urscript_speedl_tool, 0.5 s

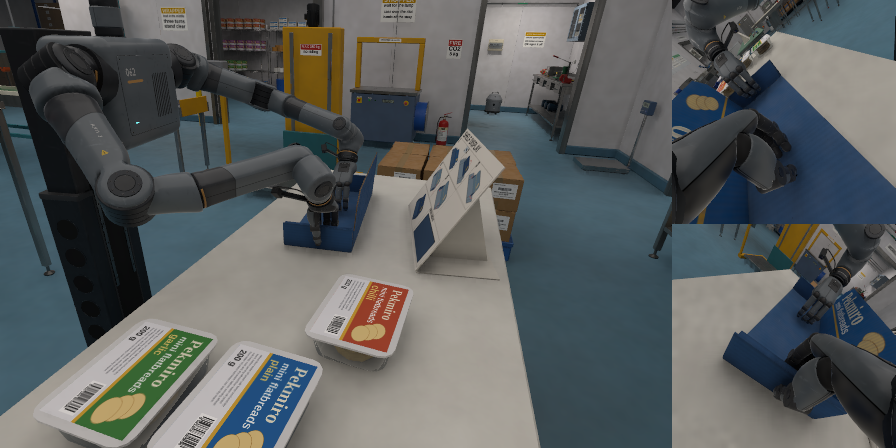R -33 446 888, 0 100 0, 21 0 98, 4, tips 16 36 122, 24 56 122, 6 57 122, -14 57 120. L 16 458 1158, 0 100 0, 21 0 98, 20, tips 18 -31 123, 25 -68 124, 6 -67 124, -14 -68 121. Base. Camera 476, 1 42 91, 100 -3 0

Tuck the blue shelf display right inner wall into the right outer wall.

speedl(in_tool([-0.030, 0.092, 0.000, 0.00, 0.00, 0.04]), a=5) # right
rq_move(255) # right
set_thumb([0.000, 0.000, 0.000]) # right
set_index([0.000, 0.000, 0.000]) # right
set_middle([0.000, 0.000, 0.000]) # right
set_ring([0.000, 0.000, 0.000]) # right
speedl(in_tool([-0.039, 0.092, 0.000, 0.00, 0.01, 0.03]), a=5) # left
rq_move(192) # left
set_thumb([0.000, 0.000, 0.000]) # left
set_index([0.000, 0.000, 0.000]) # left
set_middle([0.000, 0.000, 0.000]) # left
set_ring([0.000, 0.000, 0.000]) # left
set_base([0.000, 0.000, 0.000])
